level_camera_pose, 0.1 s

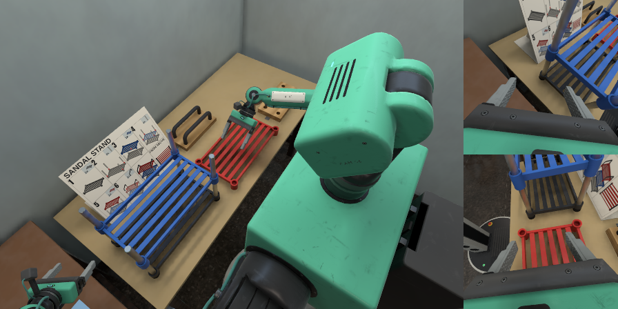R 5 896 704, -43 66 -61, -82 -1 57, 90. L -468 841 185, -4 65 76, 100 -1 6, 90. Base. Camera 1074, 0 82 58, 100 0 0
R501724426457566439418499557090 L383710296496565576600499506090 B500500500

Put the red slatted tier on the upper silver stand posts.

R505732435458567439417499556090
